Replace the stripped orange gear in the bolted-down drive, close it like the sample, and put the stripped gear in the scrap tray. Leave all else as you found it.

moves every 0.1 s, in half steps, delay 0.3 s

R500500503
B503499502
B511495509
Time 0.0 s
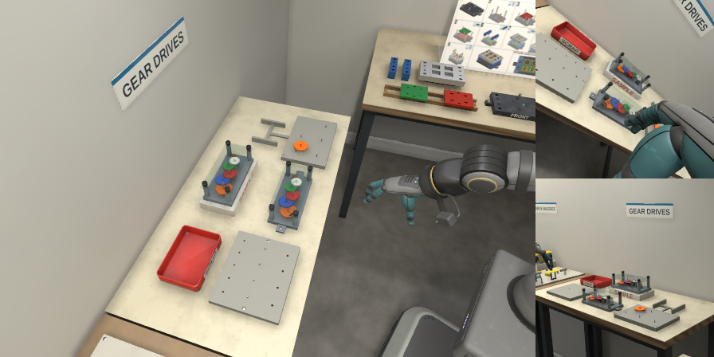C549 R565649358500600500421500561081t513490603i518589604m503590605e656584312

B523489518
B536484527
B546480535
R497500503 B555478542
B560475546
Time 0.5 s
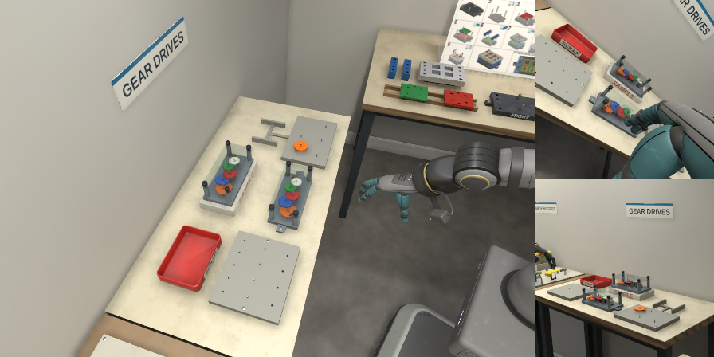C549 R561649360500600500419500558081t513490603i518589604m503590605e654584315

B564474549
B564474549
B562475548
B558476544
B551478539
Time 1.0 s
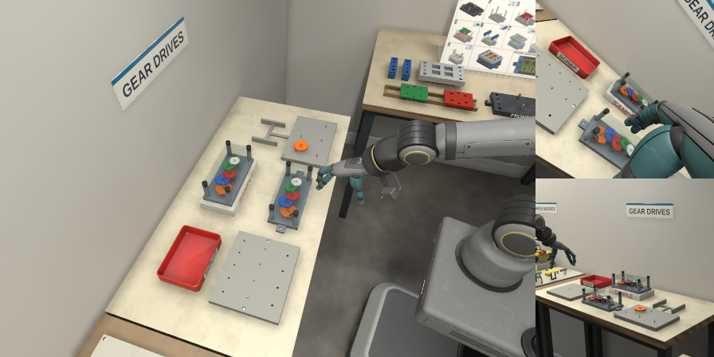C549 R538649370500600500411500545081t513490603i518589604m503590605e638584339

B542482532
B531487524
B519492515
hold
hold
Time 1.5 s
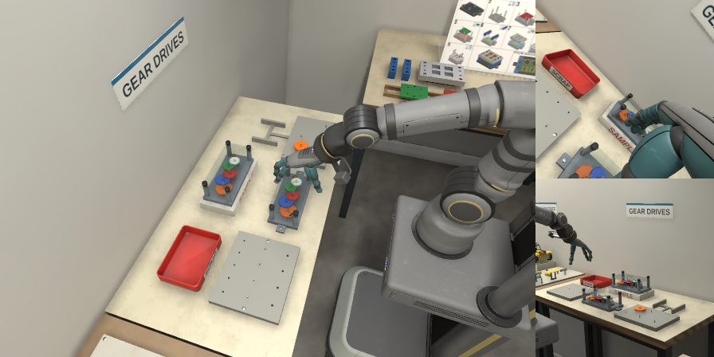C549 R516649377500600500405500532081t513490603i518589604m503590605e619584360

hold
hold
hold
hold
Ri499500500m500492500
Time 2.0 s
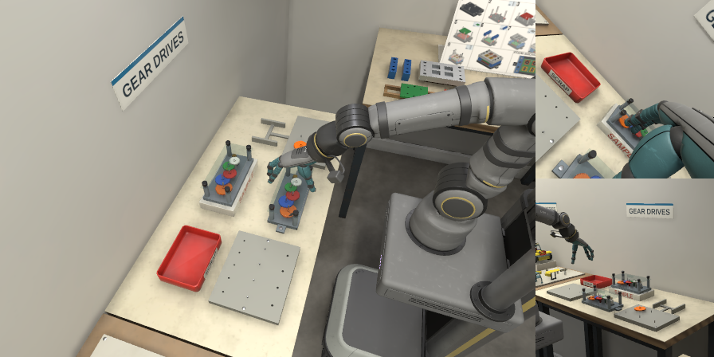C549 R513649376500600500405500531081t513490603i518589604m503590605e615584363

Ri497500500m500471494
Ri496500500m501453476
Ri496500500m502457464
Rm502475466
hold
hold
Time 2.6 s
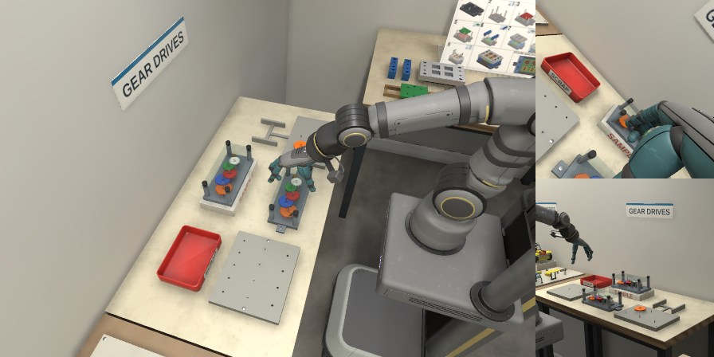C549 R513649376500600500405500531073t513490603i515589604m503562599e615584363

Rm500499495
R500500506t500503501i500496501
R506502517t500508501i500491498
R512504534t500511497i500488492
R520506552500500503500t500512493i500490490
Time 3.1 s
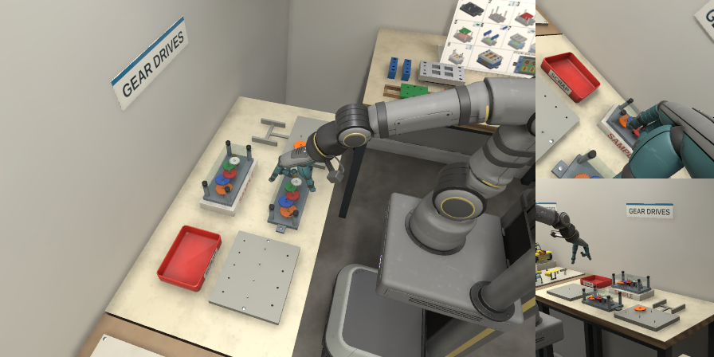C549 R513649376500600500405500531060t513490603i513588604m505537565e615584363

R526506569t500511487i500491487
R533508587t500510488i500490492
R540510600501500501500t500511492i500490496
R543512608t501511497i501490499
R544512611501500501500t501509499i501495500
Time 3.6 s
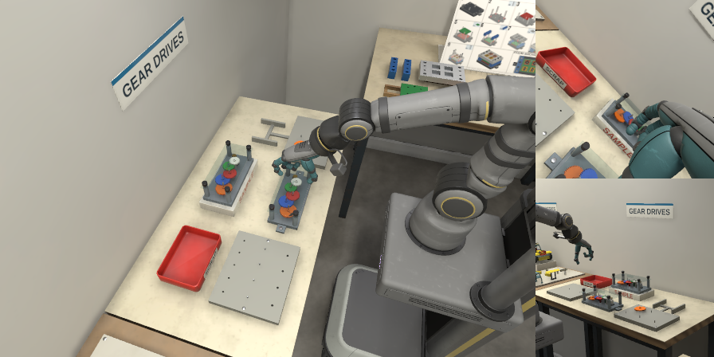C549 R516649383499600500405499531037t513504598i513572596m505536563e617584364

R542512609501500501500t501503500i501496500
R539512604t500501500i500498500
R536510593501500501500
R530508579501500501500t500502500
R524506559t500503499i501496499
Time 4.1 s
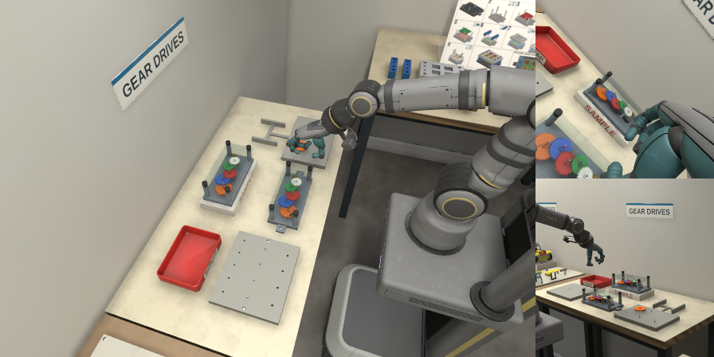C549 R524652403498600500405498530018t514518591i514560592m505536563e619584366

R517506543501500501500t500500499i500500499
R509502525t500501500i500501500
Rt500501500
hold
R499500501
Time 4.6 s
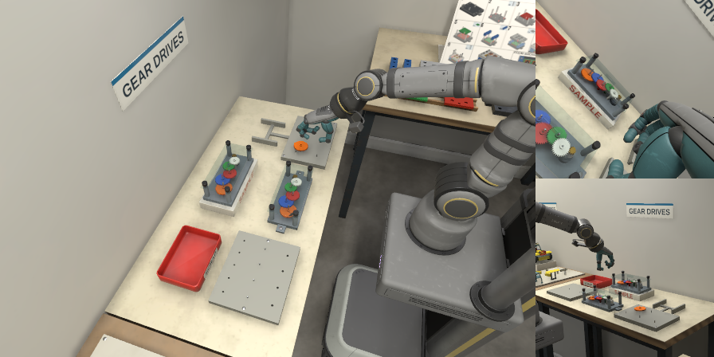C549 R530653418497600501405497530014t514520590i515556591m505536562e618584370

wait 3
R499502501
R499512501e500512500
R499528501e500528500
R500546500e500544500
R500562500e499552501
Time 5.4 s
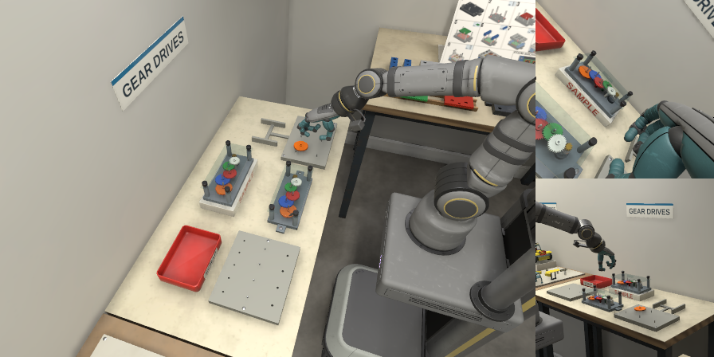C549 R531654420496600501405496530014t514521590i514558591m505536562e618584370

R500566500e499554501
R499564501e497556503
R499558501e499556501
R499556501e500556500
R499554501e500556500
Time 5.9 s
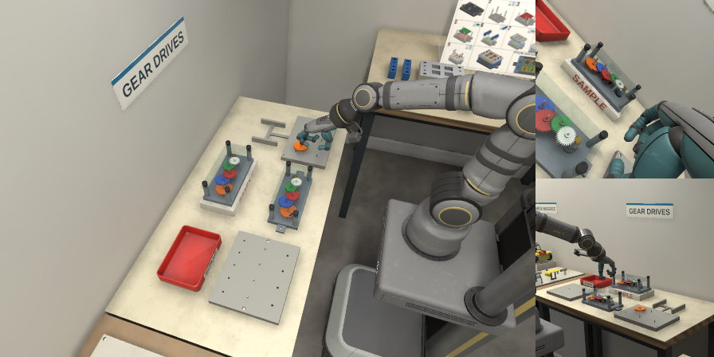C549 R531664420496600501405496530014t514521590i514558591m505536562e618591370

R499548501e503556497
R499534501e504548496
hold
hold
hold
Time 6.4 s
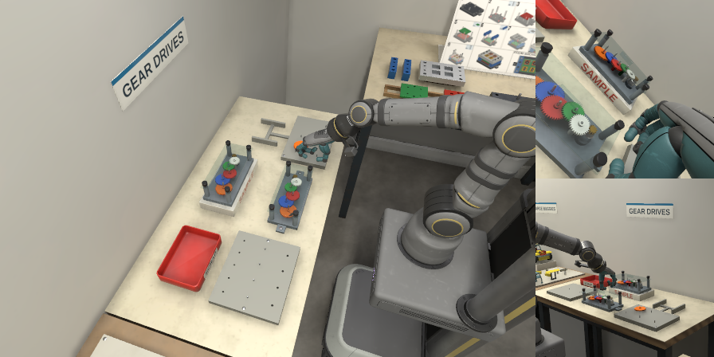C549 R531675420496600501405496530014t514521590i514558591m505536562e618602370

hold
R500512500
R500524500
R500538500
R500544500500498500500
R500538500
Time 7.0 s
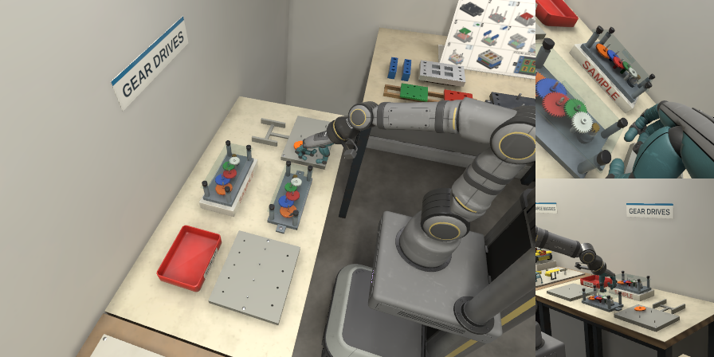C549 R531676420496600501405496530014t514521590i514558591m505536562e618606370

R500528500
R499516501
hold
R499504501
hold
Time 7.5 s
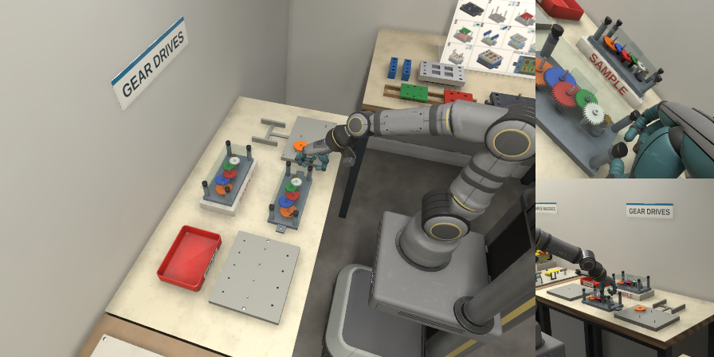C549 R531683420496600501405496529014t514521590i514558591m505536562e616606372

hold
hold
Rt501505500i501495500
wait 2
Ri500495500
Ri500495500
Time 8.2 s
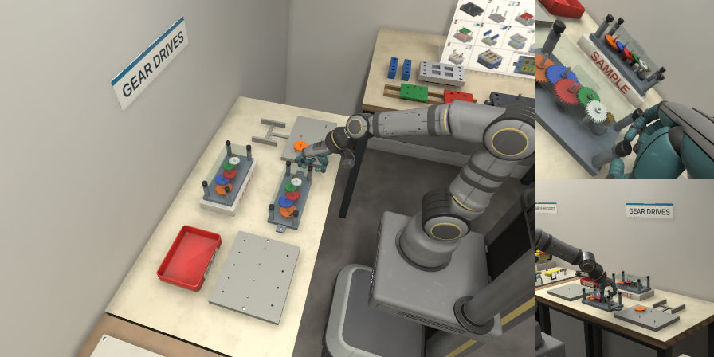C549 R531684420496600501405496529013t514521590i514558591m505536562e615606372

Rt500501500i500497500
Rt500502500i500501500
Rt500503500
Rt500503500
Rt500499500i500499499
Rt500505497i501492496m500500499
Rt501512493i502486492m500500497
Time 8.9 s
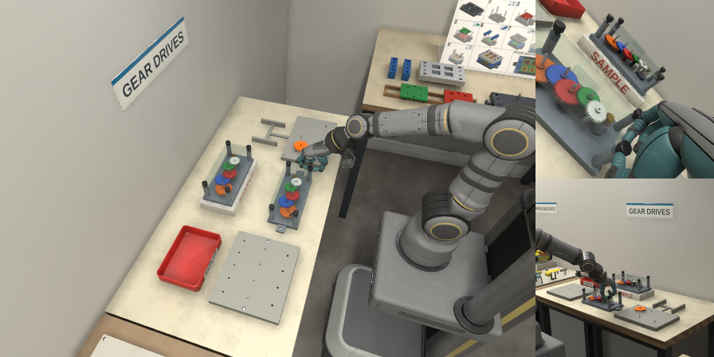C549 R531684420496600501404496529005t515528591i515553592m505536562e615606372

Rt502517490i504482490
Rm500500497
Rt502516491m500500497
R501494501
R501488501m500500497
R501478501
R501468501
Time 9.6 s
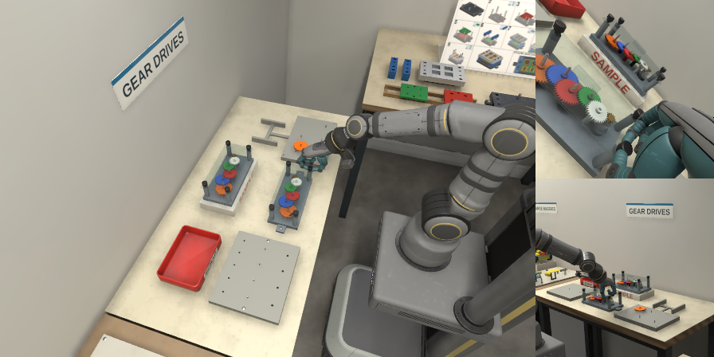C549 R531685420496600501404496529001t515530589i515550591m505536558e615606372

R501458501m500500498
R498462493t502512493i503487492m500500498
R497466475t501507496i502491495m500500498
R495474451t500505497i501493496m500501498
R491480422t500506497
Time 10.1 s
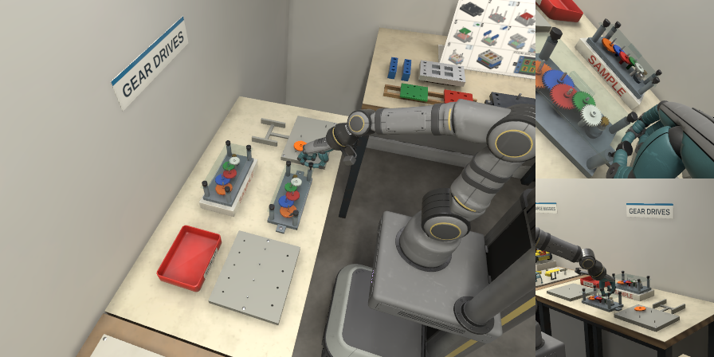C549 R531680420496600501405496529001t515530589i515550591m505536555e617606371

R486486398
R480490379t501509496i502491496m500501500
R473496366t501511495i502490495
R467500361t502513494i503488494
R463506359t502514493i502487492
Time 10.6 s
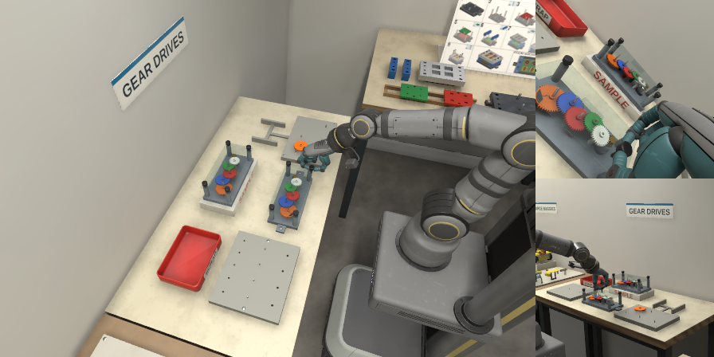C549 R530675409496600501405496529003t515528589i515550591m505537553e623607366

R457512362t503515491i501485490
R453524367t504515491
R450542372t505516491i500483489
R452556385
R455558402
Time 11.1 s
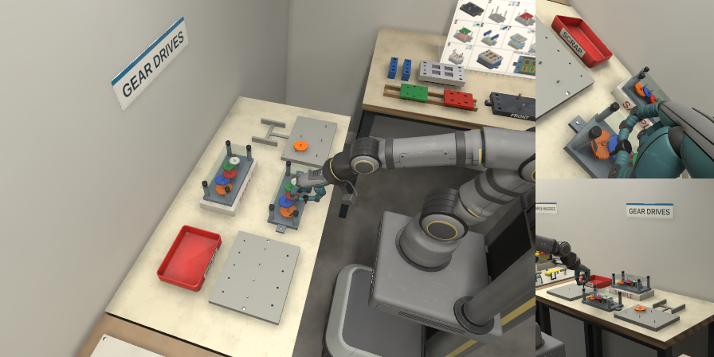C549 R524675382496600502405496530001t513530589i519550591m505538553e625609359

R463554423
R470546444
R481536462e464500491
R488522480
Rt502514493i503487493
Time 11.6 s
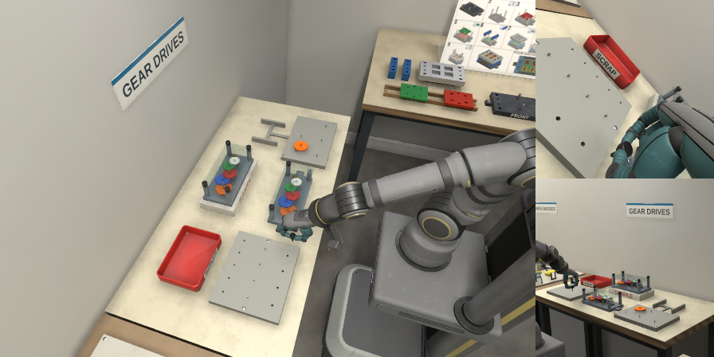C549 R514685360497600502405496530002t516530589i515550591m505538553e614607356

R499504499499500501500t501509496i502491496m500500499
Rt501507497i502492497
hold
Rt501508497
R500502503
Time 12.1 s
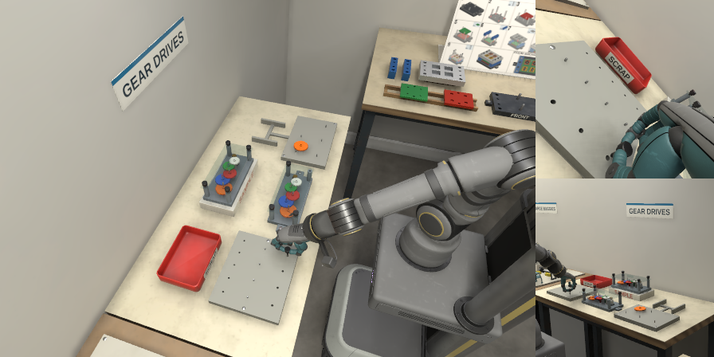C549 R512689355496600501405496530002t516529589i515550591m505538553e609607355

R500506503
R500508503
R500508503
R500506503
R500506503
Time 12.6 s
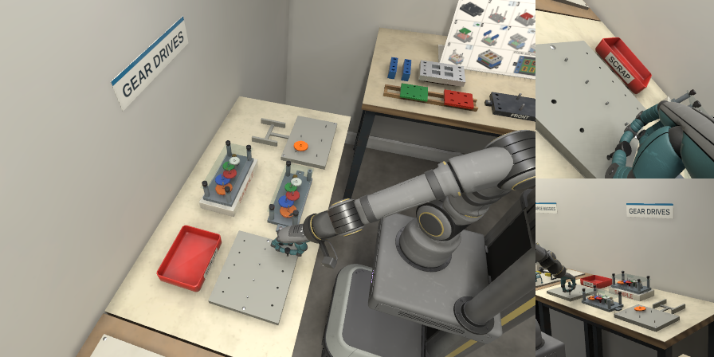C549 R512690355496600501405496530003t516529590i517550592m505538552e609607355

hold
R500504500
R500504500
R500506500
R500510503
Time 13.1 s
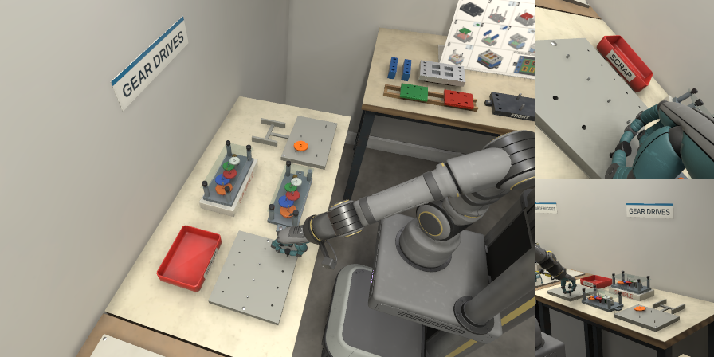C549 R512691355496600501405496530003t516529590i517550592m505538552e608608355

R500512503
R500512503
R499512501i500491495m500500501
hold
hold
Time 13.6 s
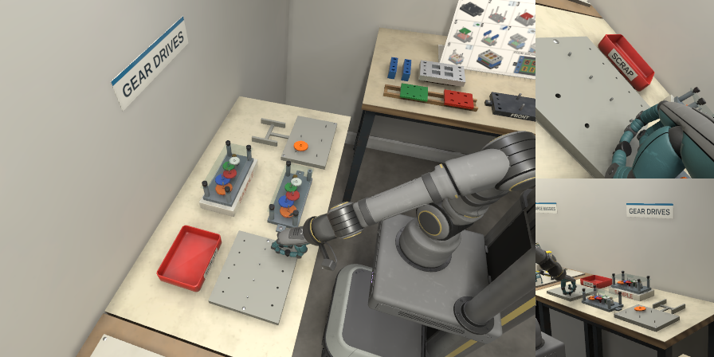C549 R512693355496600501405496530003t516529590i517550592m505538552e608608354

hold
hold
Rt501506497i501494496
R500498503t500502499i500498499
R500496503t500499500i500501500
R501494501t500499500i500501500
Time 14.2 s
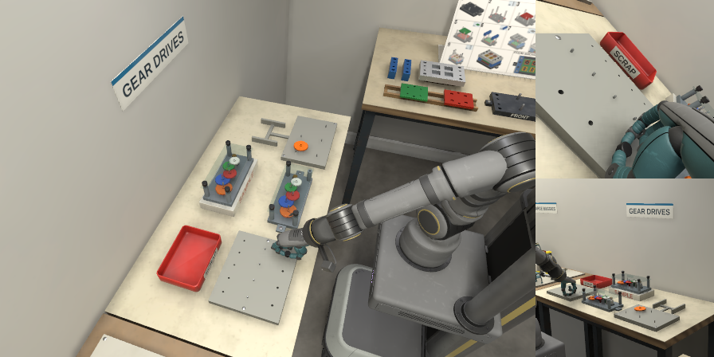C549 R512694355496600501405496530003t516529590i515550592m505538553e607608354

R500490500t500498500i500501500
R500484500t500498500i500502500
R499476501t499494500i499506499m500500501
R499468504t499493501i499507499m500499505
R500464517t499495500i499505499m500498506
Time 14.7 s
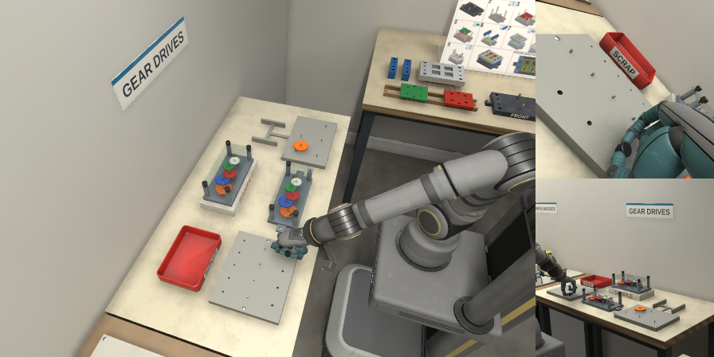C549 R512694355496600501405496530006t516527590i515552592m505538553e607608354

R501458531t499498500i500502500m500499506
R503454555m500500505
R502448576
R504442600
R504440617m500500501
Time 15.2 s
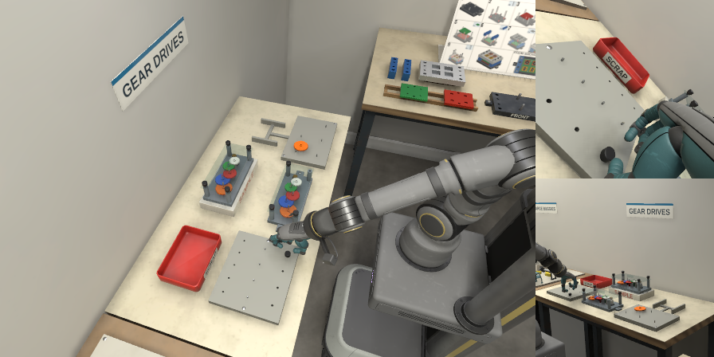C549 R512688357496600501405496530015t515520591i514559591m505536558e610607356

R506452633m500500501
R506470641
R506488647
R506498647
R508504648
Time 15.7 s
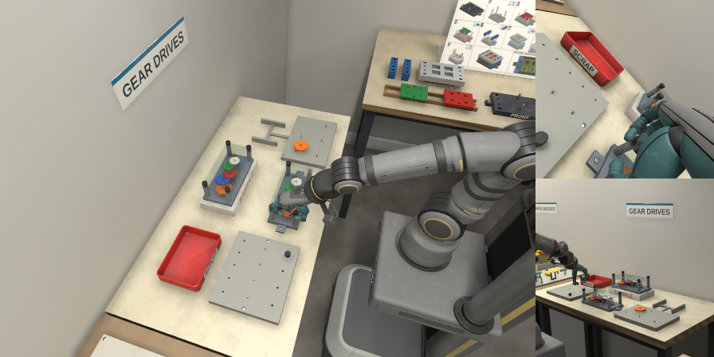C549 R513677376496600501405496529015t514521590i514559591m505537562e615607361

R506506647
R506510638
R504514623
R505518599
R503522575
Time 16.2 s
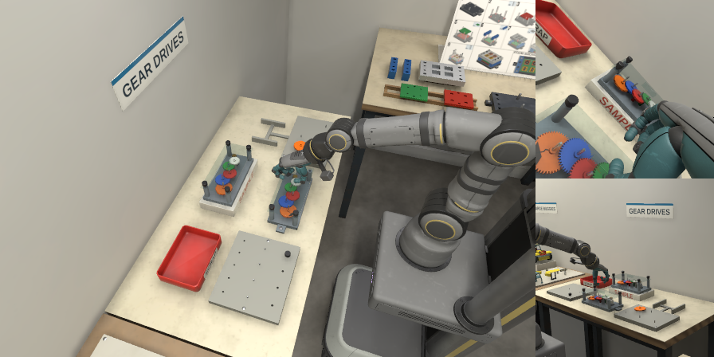C549 R514676404496600500405496530015t514521590i514559591m505537562e610606369

R502524547
R501526523
R500526508
R499526501
R499522501
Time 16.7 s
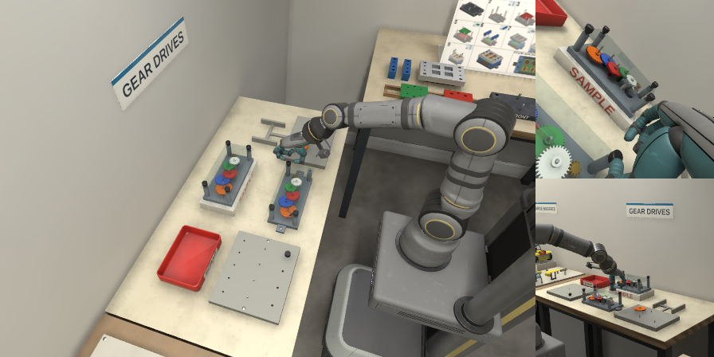C549 R515679424496600501405496529015t514521590i514559591m505537562e602606375

R499516501
hold
R500504500
hold
hold
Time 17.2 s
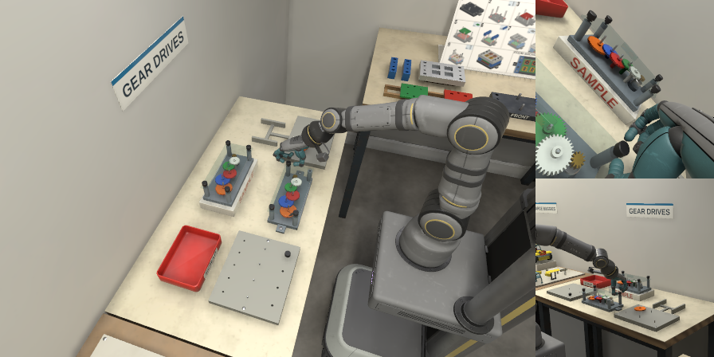C549 R515684425496600501405496530015t514521590i514559591m505537562e600606377

hold
Rt500505500i500495500
hold
Ri500495500
Ri501495500
Ri501495500
Rt500501500i500499500
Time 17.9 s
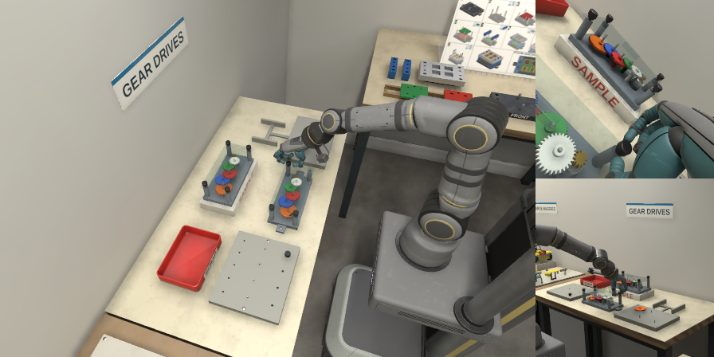C549 R515684425496600501405496530010t514523591i514556592m505537562e600606377

R500500500t501502500i500501500
Rt501503500
Rt500503500
Rt500503500
Rt500499499i500498499
Rt501505497i501492496m500500499
Rt502512493i503485492m500500497
Rt502517490i503482489
R500498500i502484490m500500497
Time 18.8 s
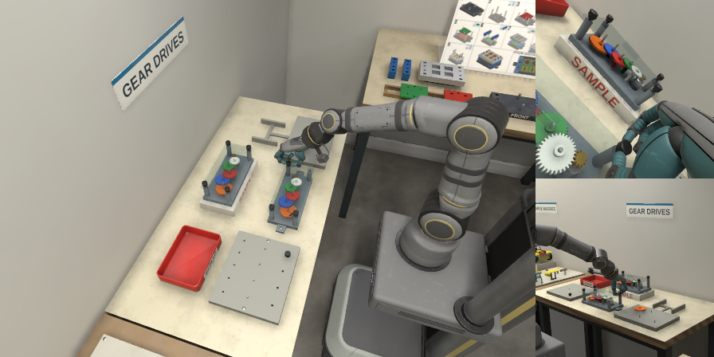C549 R515684425496600501405496530005t515528590i515554592m505537562e600606377

R500494500t502517491i499485491m500500497
R500486500t502515492i500486492
R500478503i502485491m500500497
R500468503t504516490i503484490
R501460501t503515491i502485491m500500498
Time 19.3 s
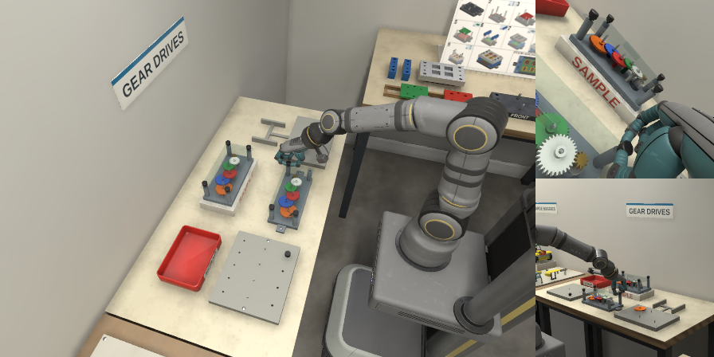C549 R515685424496600501405496529001t514530590i516550591m505537558e600606377

R500462492t502510494i502489494m500500498
R498464476t501506497i501493497m500500498
R495470451m500500498
R494474425m500501498
R491478400
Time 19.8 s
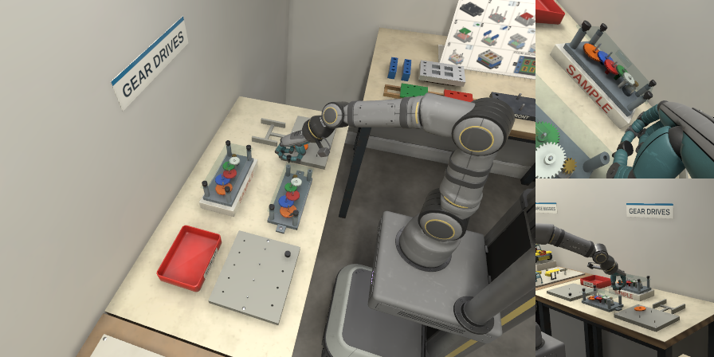C549 R515678424496600501405495530001t515530589i516551591m505537555e602606375

R490480377
R488486364t502510496i502491495
R490496357t502511495i502489494
R488508356t502513493i502488492
R488518356t502515492i503486491
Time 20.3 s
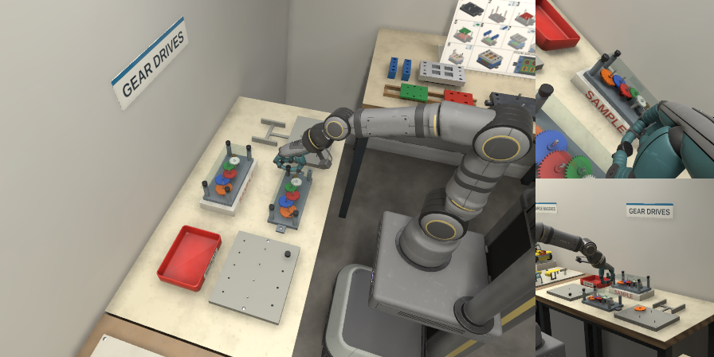C549 R514673406496600501405496530003t515529590i515551592m505538552e609605370

R487526357t502516491i503485491
R488534359t502517490i503485490e491502472
R487540360i503484490e482502475
R488544362
R490546371499500499500
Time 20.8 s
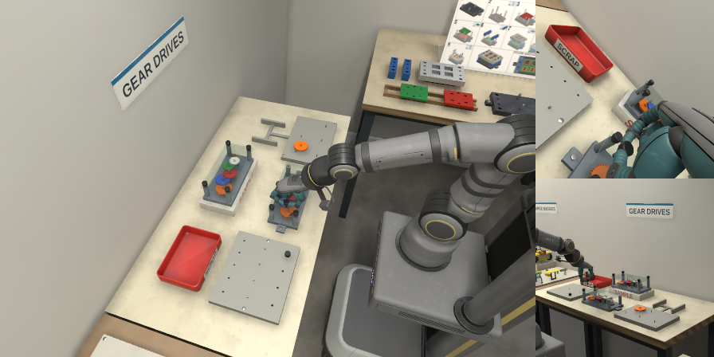C549 R511676378496600502405496530002t515530589i516550591m505538552e613606364

R492548387
R492546410
R494542434
R495530456
R495516476
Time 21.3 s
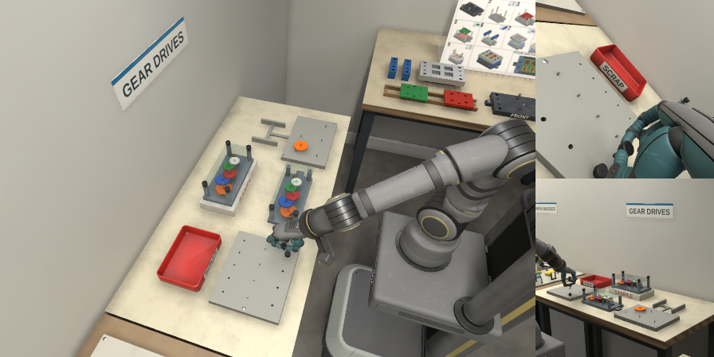C549 R510685352497600502405496530001t514530589i516550591m505538552e608606361

Rt503515492i503485491
R497500497499500501500t503511495i502489494
Rt502507498i501492497
R500500503t502507497
hold
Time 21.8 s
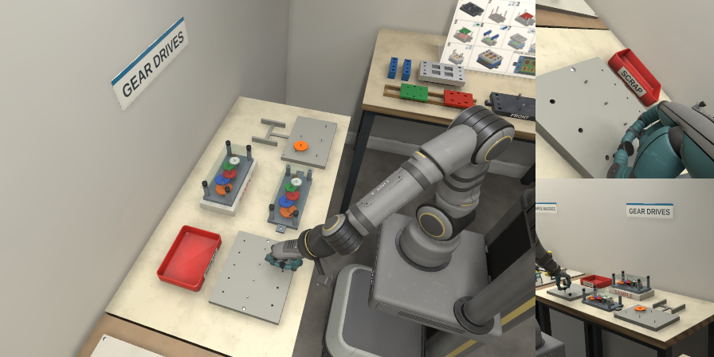C549 R509689345497600501405496530001t515530589i515550591m505538552e598606370

hold
hold
R500504500
R501508499
R501510499
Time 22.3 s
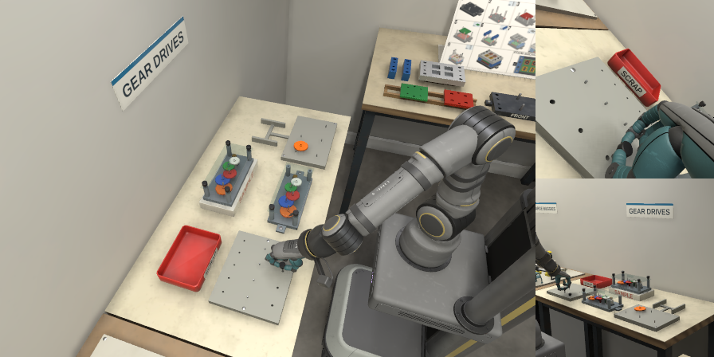C549 R509690345496600501405496530002t516529590i515551592m505538552e598606370

hold
R501506501
hold
R500504503
R499504501
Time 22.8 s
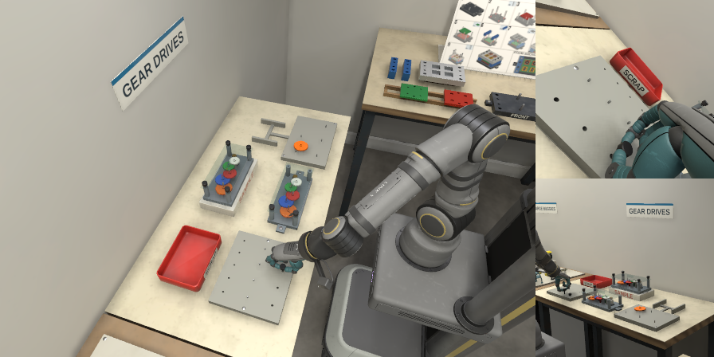C549 R509691344496600501405496530002t516529590i515551592m505538552e597606371

R499504501
R500506500
R500508500
R500512500
R499512501
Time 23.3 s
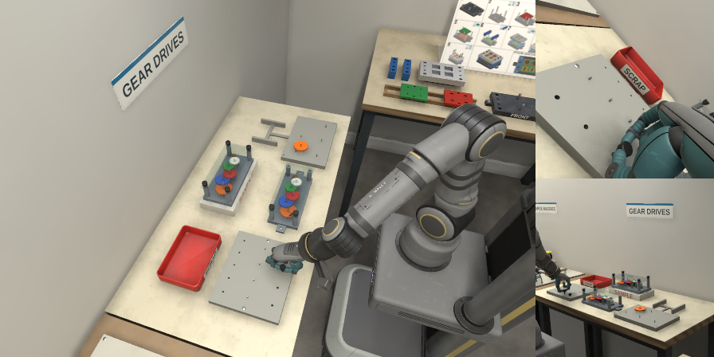C549 R509692345496600501405496530002t516529590i515551592m505538552e596607372

R500510503
R500508503
hold
hold
hold
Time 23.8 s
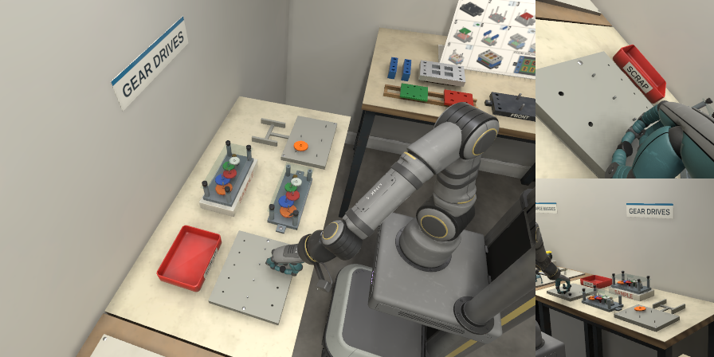C549 R509694344496600501405496530002t516529590i515551592m505538552e594607374

hold
hold
hold
R500498503
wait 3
Rt499506498i501493497
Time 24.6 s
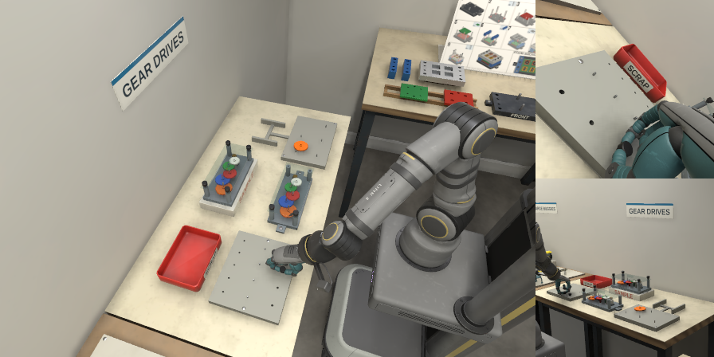C549 R509694344496600501405496530002t516529590i515551592m505538552e593607374

R499496501t500502499i501498499
Rt500499500i500501500
R500494503t501499500
R500490503t500498500i499502500
R500484503t500498500i499502500
